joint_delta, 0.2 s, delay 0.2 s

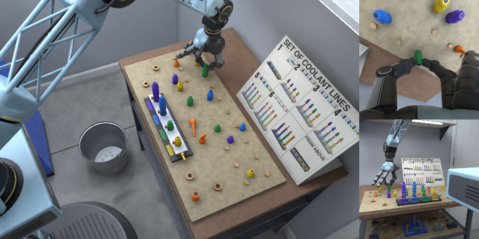R joints -16 59 -3 73 8 49 -103, 853 213 77, -2 6 -100, -38 92 6, 10, tips 0 -18 174, 30 114 166, 0 14 175, -30 117 163. Torso joints 582. Base. Camera 298 -450 957, 30 47 -83, 84 -54 0

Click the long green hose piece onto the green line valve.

R499468497524501508518490t500522490i500496503m500468484r500487509 B500500500
